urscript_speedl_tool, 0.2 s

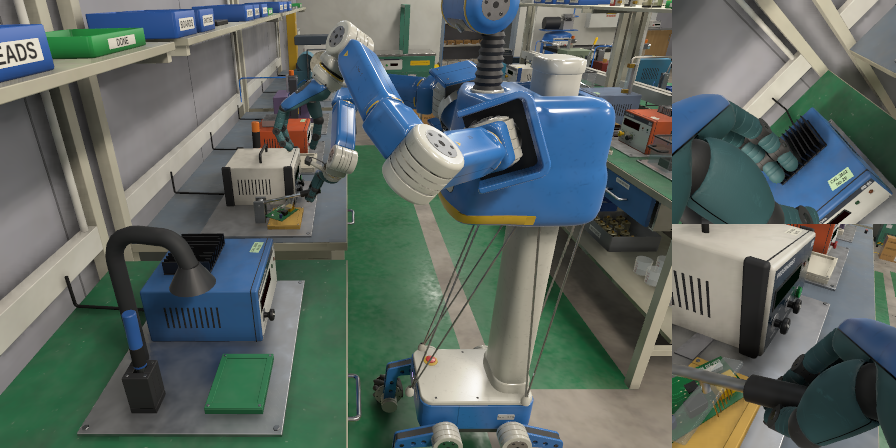R -98 577 1372, -50 86 1, 3 0 100, 0, tips 15 45 122, 20 54 125, 4 49 122. L -80 280 968, 0 100 -1, 100 0 -4, 33, tips 15 -23 125, 21 -71 125, 4 -71 125. Base. Camera 655, -1 44 90, 100 2 0

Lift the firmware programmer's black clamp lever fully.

speedl(in_tool([0.112, 0.002, -0.124, 0.00, -0.33, -0.04]), a=5) # right
rq_move(255) # right
set_thumb([0.000, 0.000, 0.000]) # right
set_index([0.000, 0.000, 0.000]) # right
set_middle([0.000, 0.000, 0.000]) # right
speedl(in_tool([0.192, -0.015, 0.100, 0.08, -0.08, 0.13]), a=5) # left
rq_move(167) # left
set_thumb([0.000, 0.000, 0.000]) # left
set_index([0.000, 0.000, 0.000]) # left
set_middle([0.000, 0.000, 0.000]) # left
set_base([0.000, 0.000, 0.00])
